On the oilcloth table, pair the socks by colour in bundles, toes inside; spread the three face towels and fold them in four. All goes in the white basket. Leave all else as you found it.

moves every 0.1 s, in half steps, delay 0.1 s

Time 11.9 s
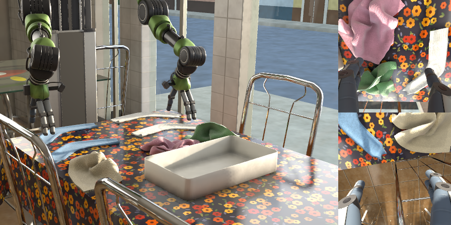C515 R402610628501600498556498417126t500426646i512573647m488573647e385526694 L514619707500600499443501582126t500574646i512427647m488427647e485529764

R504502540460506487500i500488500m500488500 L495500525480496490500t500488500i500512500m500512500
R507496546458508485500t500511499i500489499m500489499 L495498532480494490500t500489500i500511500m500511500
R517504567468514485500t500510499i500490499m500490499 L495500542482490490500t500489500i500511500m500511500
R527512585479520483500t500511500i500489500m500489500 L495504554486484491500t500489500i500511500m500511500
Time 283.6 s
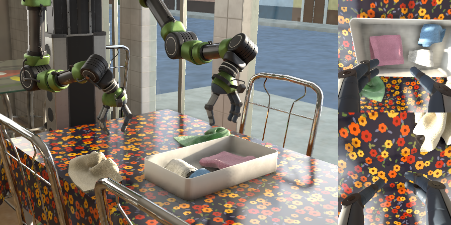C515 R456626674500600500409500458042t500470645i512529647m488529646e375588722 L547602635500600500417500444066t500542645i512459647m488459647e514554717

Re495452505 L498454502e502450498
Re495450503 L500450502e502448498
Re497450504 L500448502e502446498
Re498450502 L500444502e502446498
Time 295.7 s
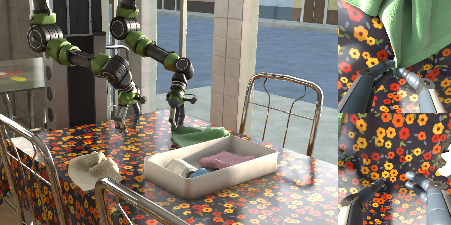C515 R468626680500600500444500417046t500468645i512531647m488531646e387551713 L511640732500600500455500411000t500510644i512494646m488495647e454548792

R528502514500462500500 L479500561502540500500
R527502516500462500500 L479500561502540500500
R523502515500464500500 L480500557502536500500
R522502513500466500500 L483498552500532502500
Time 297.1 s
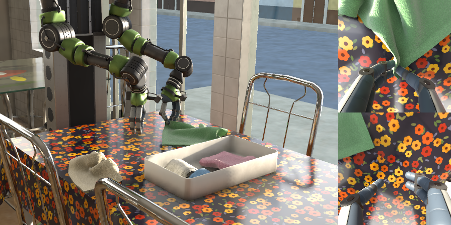C515 R476628685499600500481500402046t500468645i512531647m488531646e400549706 L505640750499600500424500435000t500510644i512494646m488495647e446546789

hold
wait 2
R510500510498498498500
R523500519498494498500
R540502531498490498500
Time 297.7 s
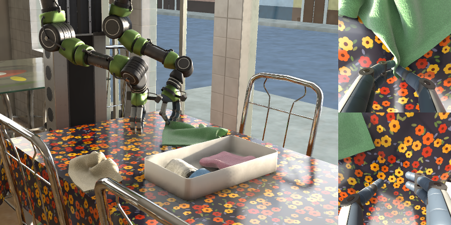C515 R478628686500600500482500402046t500468645i512531647m488531646e401549707 L505640749499600500424500435000t500510644i512494646m488495647e447546789

R555504540500488500500
R562508546500486500500
R566510547500486500500
R564516546500486498500
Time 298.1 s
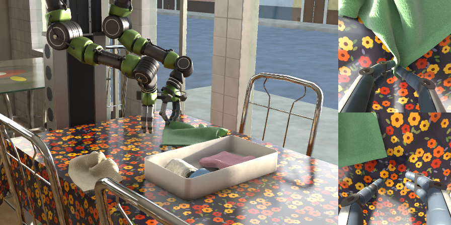C515 R487629692500600499489499401046t500468645i512531647m488531646e407547705 L505640749499600500424500435000t500510644i512494646m488495647e447546789

R562520546500486498500
R554524542500488498500 L498500502
R547526537500490500500
R537526528500492500500
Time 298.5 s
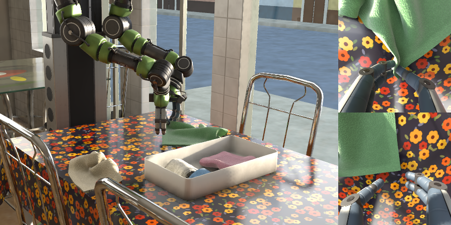C515 R498633700500600499497499400046t500468645i512531647m488531646e419543705 L505640749499600500424500435000t500510644i512494646m488495647e447546789

R526520522500494500500
R514512511
R503504505500498498500
hold
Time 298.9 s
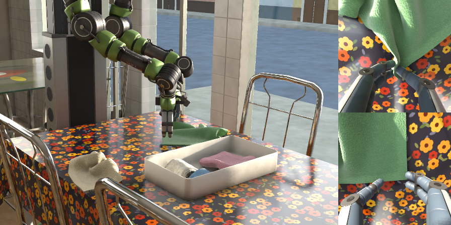C515 R502636703500600499500499400046t500468645i512531647m488531646e429538704 L505640750499600500424500435000t500510644i512494646m488495647e447546788

hold
hold
R498506502
R500512502
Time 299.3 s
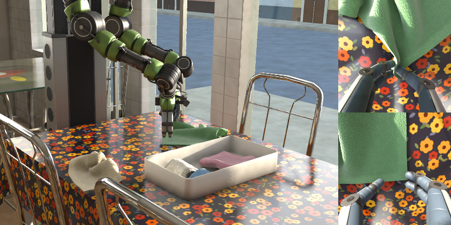C515 R502636703501600500501500400046t500468645i512531647m488531646e429538704 L505640750499600500424500435000t500510644i512494646m488495647e447546788

R500522500
R500528500
R498528500
R500520500
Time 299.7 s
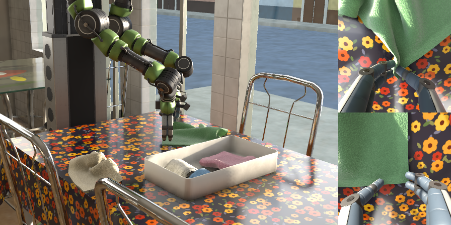C515 R502641703500600500501500400046t500468645i512531647m488531646e433536703 L505640750499600500424500435000t500510644i512494646m488495647e447546788

hold
R498504502
hold
hold
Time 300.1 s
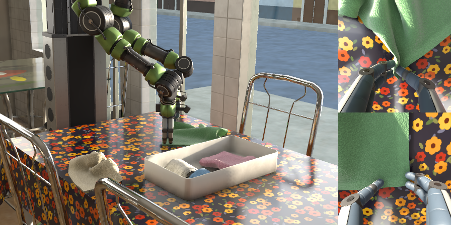C515 R503643703500600500501500400046t500468645i512531647m488531646e437533702 L505640750499600500424500435000t500510644i512494646m488495647e447546788

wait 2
R498500500
R498502500
R498504500
R498504502
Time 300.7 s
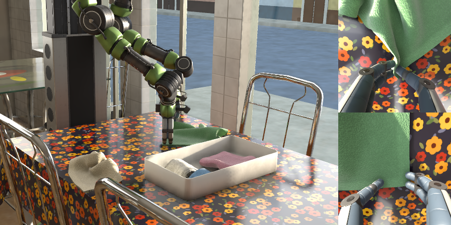C515 R503643703501600500501500400046t500468645i512531647m488531646e438532702 L505640750499600500424500435000t500510644i512494646m488495647e447546788

R498504502
hold
Rt500500501
hold
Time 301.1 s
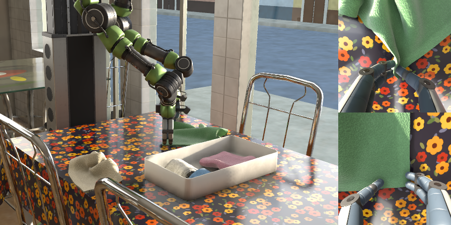C515 R503644703500600500501500400046t500468645i512531647m488531646e440530701 L505640750499600500424500435000t500510644i512494646m488495647e447546788

Rm500501501
hold
Rt500499500i500499500
R496502501500500500500t500505500i500495500m500495500
R497502504
R496502507i500495500m500495500
R496502509t500505500i500495500m500495500
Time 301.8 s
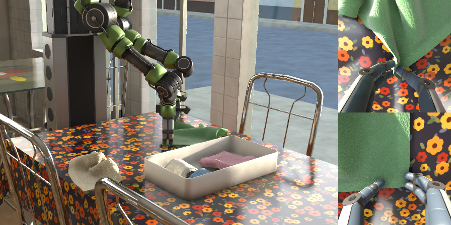C515 R503644703500600500501500400039t500471646i512528647m488528647e440530701 L505640750499600500424500435000t500510644i512494647m488495647e447546788

R494500511t500505500i500495500m500495500
R496502509t500505500i500495500m500495500
R494502509t500505500i500495500m500495500
R496502509t500505500i500495500m500495500
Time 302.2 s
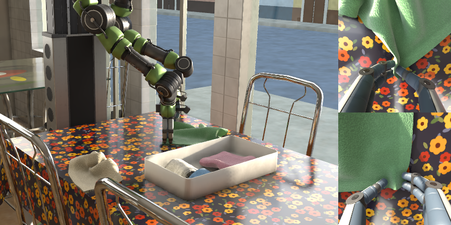C515 R503644705500600500501500400029t500477645i512523647m488522647e439532702 L505640750499600500424500435000t500510644i512494647m488495647e447546788

R496502509t500505500i500495500m500495500
R496502509t500505500i500495500m500495500
R496502509t500505500i500495500m500495500
Rt500505500i500495500m500495500
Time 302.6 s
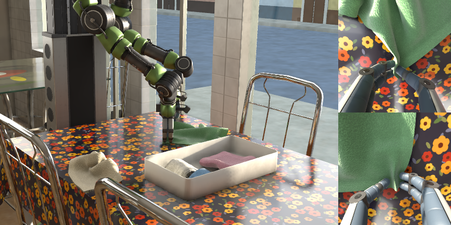C515 R503644706500600500501500400018t500482645i512518647m488517647e438532703 L505640750499600500424500435000t500510644i512494647m488495647e447546788

R495502505t500505500i500495500m500495500
R495502503t500505500i500495500m500495500
R495502503t500505500i500495500m500495500
Rt500505500i500495500m500495500
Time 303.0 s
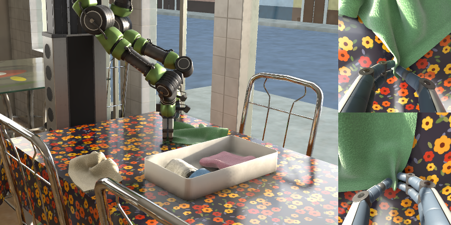C515 R503643707500600500501500400008t500487646i512513647m488512647e438532703 L505640750499600500424500435000t500510644i512494647m488495647e447546788

Rt500505500i500494500m500495500
Rt500501500i500494500m500494500
Rt500500499i500494499m500493499
Ri500493499m500493499
Ri500493499m500492499
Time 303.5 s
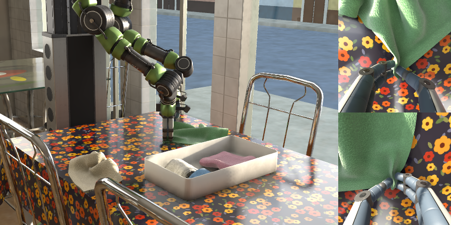C515 R503643707500600500501500400003t500487646i512507647m488506648e438532703 L505640749499600500424500435000t500510644i512494647m488495647e447546788

Rm500498499
Rt500507498i500495498m500494497
Rt500517492i500488493m500486493
Rt500526486i500481489m500479489
Rt500527484i500479488m500477487
Rt500526485m500478488
hold
R492496498500504500500 L503494496
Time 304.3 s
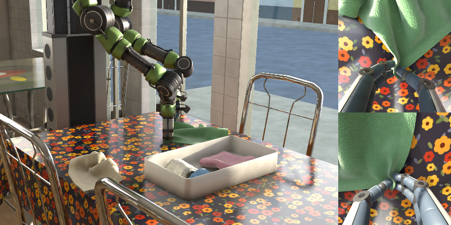C515 R503644707500600500501500400000t500489644i512504646m488504647e438532703 L505640750499600500424500435000t500510644i512494646m488495647e447546788

R489484492500510500500 L510486490498504498500
R482468480500520502500 L519474475498506498500
R476450468500530502500 L528462463498510498500
R472440459500536500500 L531452451500510500500
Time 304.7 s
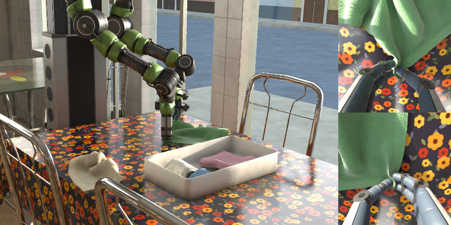C515 R501639704500600500491500400000t500489644i512504646m488504646e427539704 L508637746500600500422500438000t500510644i512494647m488495647e449547789

R471434455500540500500 L532446443500510500500
R471434453500540500500 L527442438500508500500
R471434451500540500500 L522440433500508500500
R472436449500538500500 L517440430500506500500
